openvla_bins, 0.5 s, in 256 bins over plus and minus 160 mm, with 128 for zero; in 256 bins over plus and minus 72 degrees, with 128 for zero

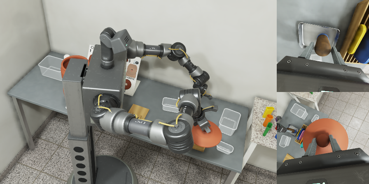R 340 176 1437, 45 53 72, 31 66 -68, 41. L 390 114 2003, -7 73 68, -45 59 -67, 59. Base. Camera 1523, 6 -73 -68

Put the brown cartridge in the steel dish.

128 128 128 128 128 128 73 129 116 119 128 128 128 174 128 128 128
